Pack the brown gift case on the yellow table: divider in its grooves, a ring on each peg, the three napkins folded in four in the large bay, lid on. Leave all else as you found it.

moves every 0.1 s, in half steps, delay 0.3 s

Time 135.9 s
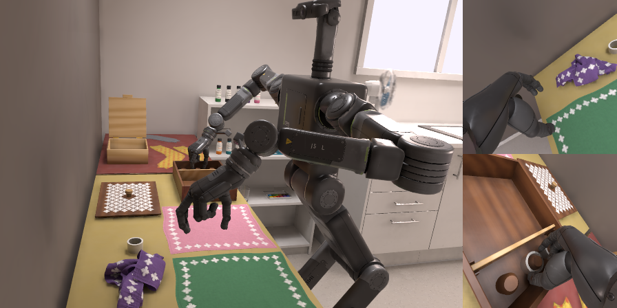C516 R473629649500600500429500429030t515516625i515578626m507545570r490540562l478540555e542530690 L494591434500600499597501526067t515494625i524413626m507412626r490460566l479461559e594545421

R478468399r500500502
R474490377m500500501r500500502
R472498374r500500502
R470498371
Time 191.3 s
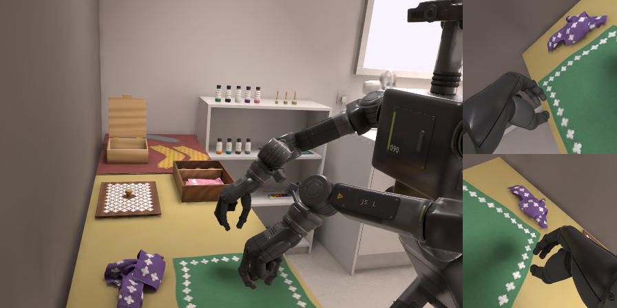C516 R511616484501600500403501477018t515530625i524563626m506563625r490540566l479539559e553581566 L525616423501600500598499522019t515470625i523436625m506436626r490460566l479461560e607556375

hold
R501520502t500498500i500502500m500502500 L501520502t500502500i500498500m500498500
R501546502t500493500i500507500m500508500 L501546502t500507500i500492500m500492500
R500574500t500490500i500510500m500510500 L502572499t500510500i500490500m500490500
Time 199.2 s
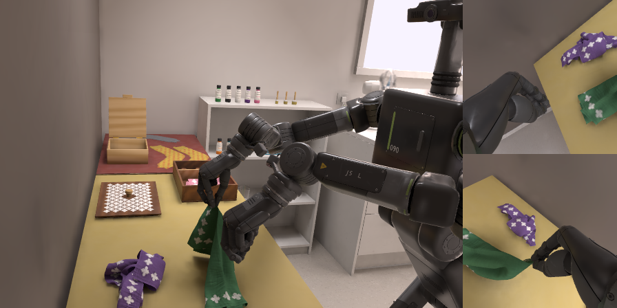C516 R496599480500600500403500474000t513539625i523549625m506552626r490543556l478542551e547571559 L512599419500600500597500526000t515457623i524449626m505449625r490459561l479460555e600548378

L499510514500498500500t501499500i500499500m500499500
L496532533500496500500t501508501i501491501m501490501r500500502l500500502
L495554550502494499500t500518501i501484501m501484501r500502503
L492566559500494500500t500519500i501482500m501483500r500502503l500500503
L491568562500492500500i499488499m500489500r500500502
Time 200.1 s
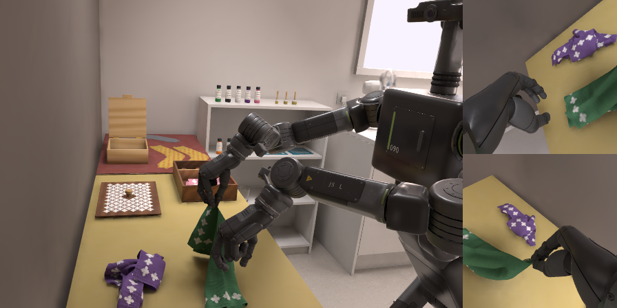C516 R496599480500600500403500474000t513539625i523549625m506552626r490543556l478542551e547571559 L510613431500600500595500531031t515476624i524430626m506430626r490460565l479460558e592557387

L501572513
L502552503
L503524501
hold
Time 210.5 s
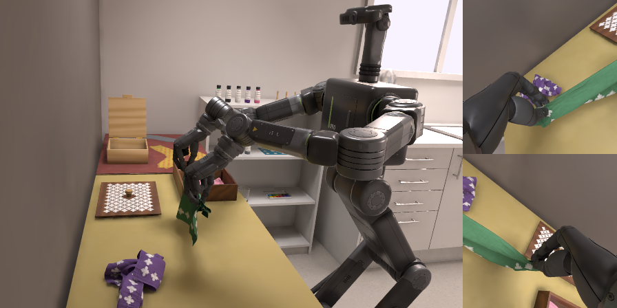C516 R470598545498600499403498474000t513539625i523549625m506552626r490543556l478542551e521571625 L486599484499600501597501525000t515464625i525449626m507448626r490457556l478458551e574548443

R524400497476486545500 L508488514501522532500
R525400494477486547500 L508488516501522532500
R524400490475486548500e507496535 L504486518501524532500
R525402487475484548500 L505484523504524533500
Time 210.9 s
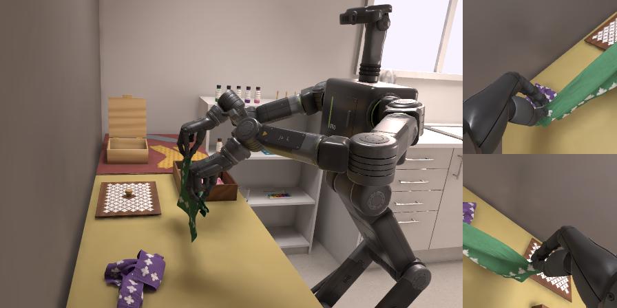C516 R472582545474595485410470468000t513540625i523549625m506552626r490543556l478542551e522571633 L486597486482598502598517513000t515464625i525449626m508448626r490457556l478458551e581551438

R525404483474484549500 L504482526504524533500
R525406480474484549500 L503482528502524534500
R526408477475484551500 L501478532500526535500
R527410474475484551500 L500476535502526534500
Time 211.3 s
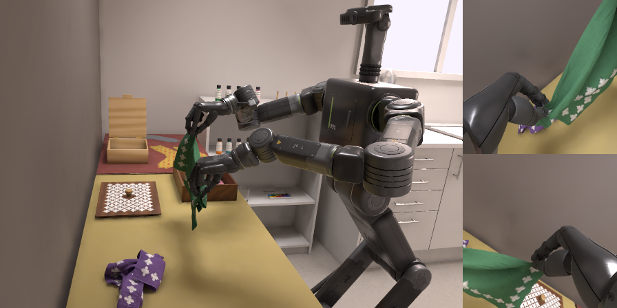C516 R476562541448578466428438468000t513540625i523549625m506551626r490543556l478542551e524571639 L486594490462592508592538498000t515464625i525449626m508448626r490457556l478458551e588555435

R527412472473484552500e509526492 L500470538503526536500
R528416469471484553500e511530484 L501468539503524536500
R524430474476486545500 L500472535502520529500
R518448480483490534500 L500476526502516522500
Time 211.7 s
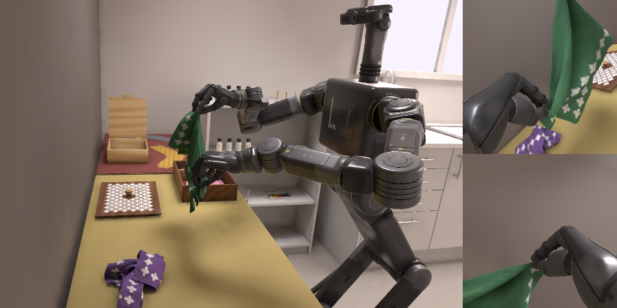C516 R480544535430550448457413475000t513540625i523549625m506551626r490543556l478542551e526575638 L485589497444581517580558484000t515464625i525449626m508448626r490457556l478458551e592560434

R510472489491494520500 L498486515501510513500
hold
R501496502
hold
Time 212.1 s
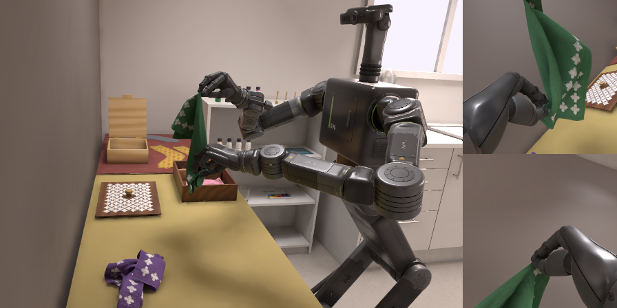C516 R483532530425525438481403484000t514542625i522547625m506551626r490543556l478542551e527580635 L484585502434571524567570476000t515464625i525449626m507448626r490457556l478458551e594566436

hold
L503498501
hold
hold
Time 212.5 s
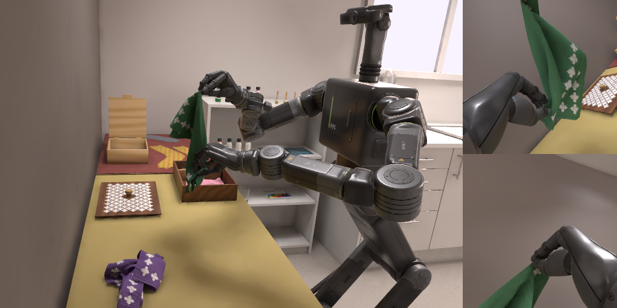C516 R483532530425524438482403484000t514542625i522547625m506551626r490543556l478542551e527580635 L484585502434571525566571476000t515464625i525449626m507448626r490457556l478458551e594566436

hold
Lt502480493i497509496m498509495r500500501
Lt501490496i498501499m499501497r500500503l501501502
Lt500504499i500489500m499489499r500501504l501502505
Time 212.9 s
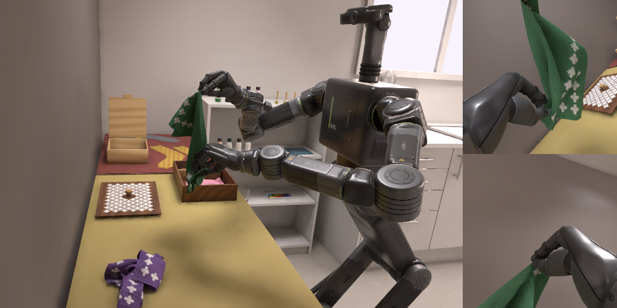C516 R483532530425524438482403484000t514542625i522547625m506551626r490543556l478542551e527580635 L484585502434571525566571476000t515464625i525449626m507448626r490457556l478458551e594566436

Lt500512500i500484501m499484500r500501506l501503506
Lt500515501i500483500m499484501r500501504l500501506
Lt500509500i499490499m500492500
Li499497499r500500502l500500502
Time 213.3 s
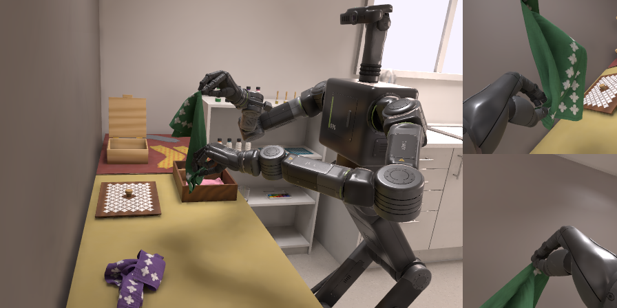C516 R483532530425524438482403484000t514542625i522547625m506551626r490543556l478542551e527580635 L484585502434571525566571476013t515467624i525440626m506439625r490458560l479461555e594566436

hold
L507490500r500500502
L526470493
L544454485504498500500r500501501
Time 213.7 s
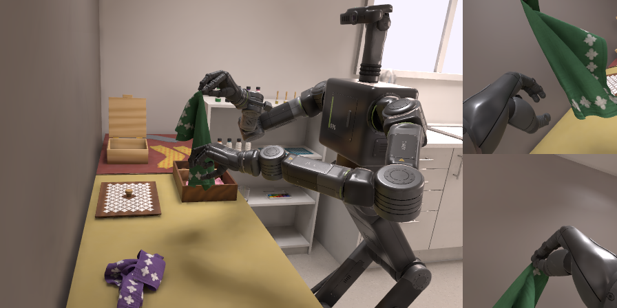C516 R483532530425524438482403484000t514542625i522547625m506551626r490543556l478542551e527580635 L484585502434571525566571476030t515476624i524431625m506431625r490459564l479461559e594566436

L555454478517494494500r500501501
L553470475533490489500e553486479
L542490472549486484500
L534502472560482482500r500500501
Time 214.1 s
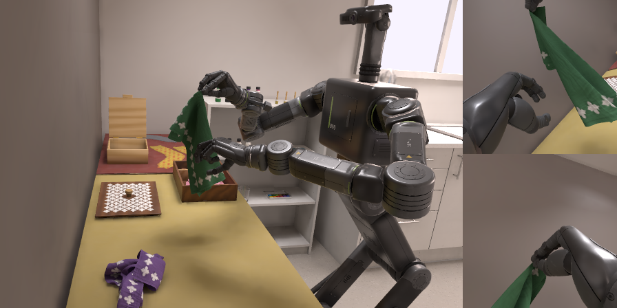C516 R483532530425524438482403484000t514542625i522547625m506551626r490543556l478542551e527580635 L491578499434570527568571480030t515476624i524431625m506431625r490459565l479461559e600562432

L533510473563482480500
L533510473563482480500
L533512473563480480500
L532512476563480480500
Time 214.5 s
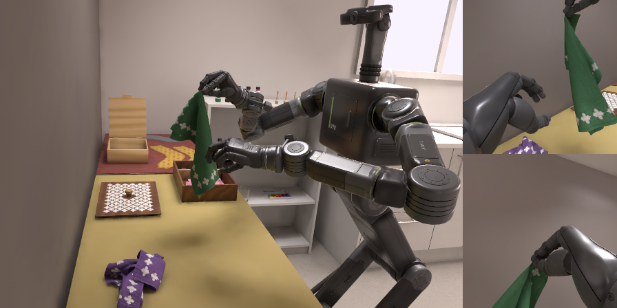C516 R483532530425524438482403484000t514542625i522547625m506551626r490543556l478542551e527580635 L499578495438564545576564513030t515476624i524431625m506431625r490460566l479461559e611565431

L534512475563480480500
L534512475563482480500e549512503
L534514475563480480500e549508503
L531512478560482482500e544508506
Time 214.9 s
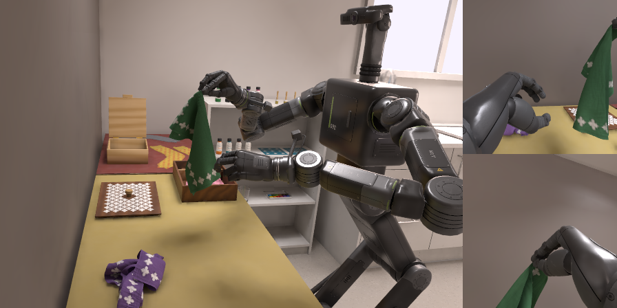C516 R483532530425524438482403484000t514542625i522547625m506551626r490543556l478542551e527580635 L505580490439549561579540546030t515476624i524431625m506431625r490460566l479461559e621571432

L526508482552484485500e536508506
L519506489538490489500e526506505
L510502494519494493500
hold
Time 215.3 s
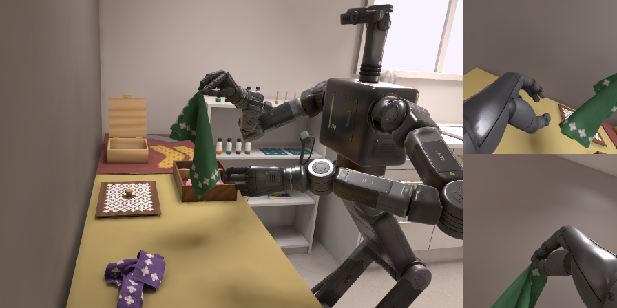C516 R483532530425524438482403484000t514542625i522547625m506551626r490543556l478542551e527580635 L511581485435530570575508566030t515476624i524431625m506431625r490460566l479461559e630572432

hold
L500500504500500500500
hold
hold
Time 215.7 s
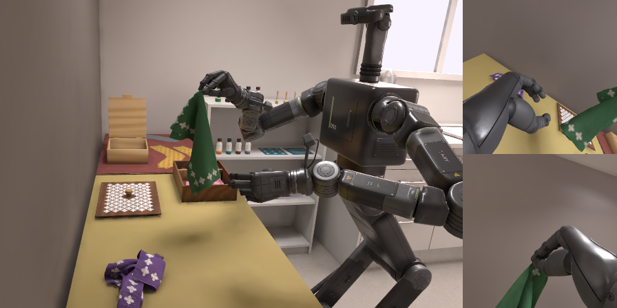C516 R483532530425524438482403484000t514542625i522547625m506551626r490543556l478542551e527580635 L512582484434526571573500568030t515476624i524431625m506431625r490460566l479461559e632572433

hold
hold
hold
L499498505
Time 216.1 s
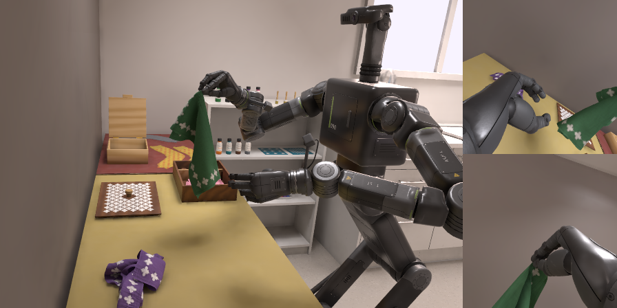C516 R483532530425524438482403484000t514542625i522547625m506551626r490543556l478542551e527580635 L512582484434526571573500568030t515476624i524431625m506431625r490460566l479461559e632573433

hold
hold
L501498502
hold
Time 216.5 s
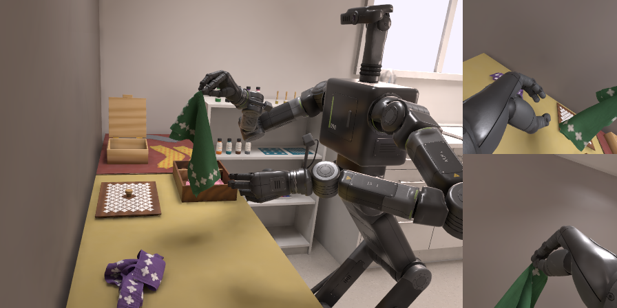C516 R483532530425524438482403484000t514542625i522547625m506551626r490543556l478542551e527580635 L512582485434526571573500568030t515476624i524431625m506431625r490460566l479461559e631573433

hold
hold
hold
hold
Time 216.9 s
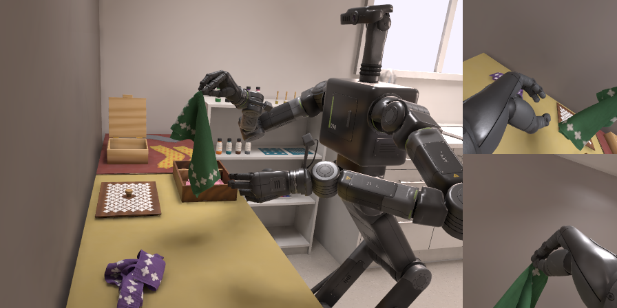C516 R483532530425524438482403484000t514542625i522547625m506551626r490543556l478542551e527580635 L512582484434526571573500568030t515476624i524431625m506431625r490460566l479461559e631573433

hold
hold
hold
hold
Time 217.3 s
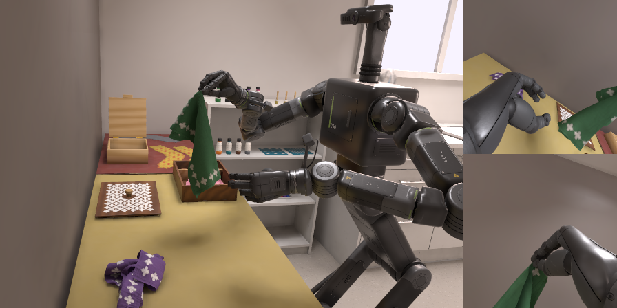C516 R483532530425524438482403484000t514542625i522547625m506551626r490543556l478542551e527580635 L512582484434526571573500568030t515476624i524431625m506431625r490460566l479461559e631573433

hold
hold
hold
hold
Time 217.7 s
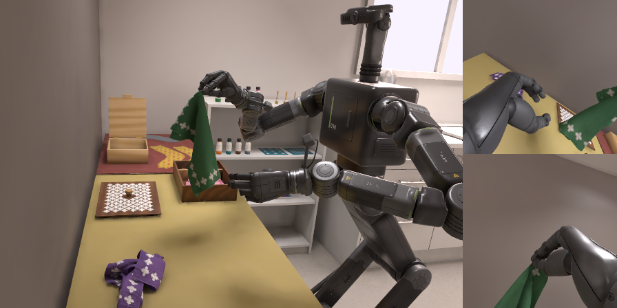C516 R483532530425524438482403484000t514542625i522547625m506551626r490543556l478542551e527580635 L512582484434526571573500568030t515476624i524431625m506431625r490460566l479461559e631573433

hold
hold
hold
R507500507506486494500 L491496505500510500500t500502500i500498500m500498500
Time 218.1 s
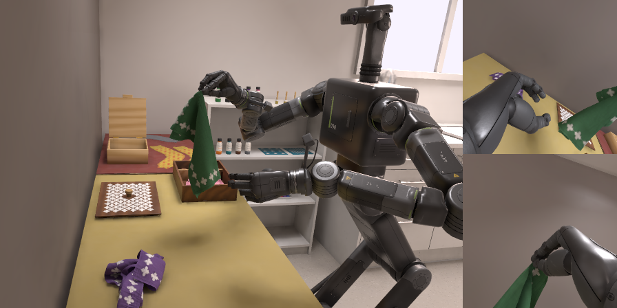C516 R483532530425524438482403484000t514542625i522547625m506551626r490543556l478542551e527580635 L512582484434526571573500568030t515476624i524431625m506431625r490460566l479461559e631573433

R512502509512470488500 L482496509500520500500
R517504513518460484500 L476494507500526500500
R517506513520458483500 L477494509500526500500
R516504511519460486500 L478494506500524500500
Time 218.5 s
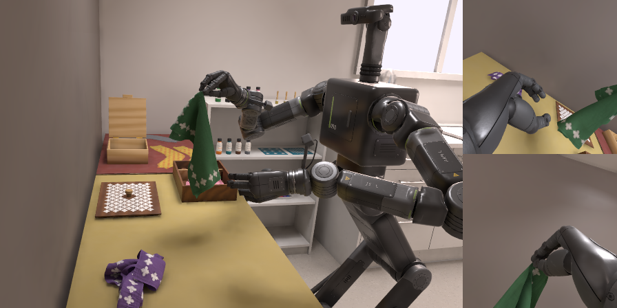C516 R485532530432529433480404479000t514542625i522547625m506551626r490543556l478542551e527576640 L511582485439526575577500563033t515477624i524429625m506429625r490460566l479461559e629571432

R515502509518464487500m499490494 L479494508500524500500
R514502508517466490500 L480494505500522500500
R513502506516468492500 L482494504498520501500
R513502506515470493500 L484494505498518501500
